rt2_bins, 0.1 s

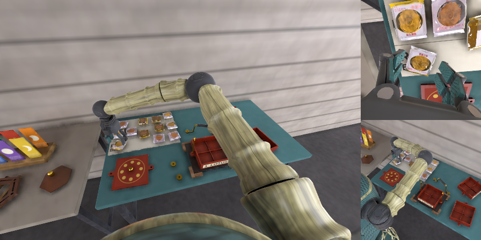R 727 261 63, 1 -1 -100, -32 -95 0, 78. Base. Head -10 41. Camera 133 -15 695, 74 -13 -66, -17 -98 0

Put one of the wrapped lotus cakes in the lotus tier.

0 127 128 126 128 128 128 77 128 128 128 128 128
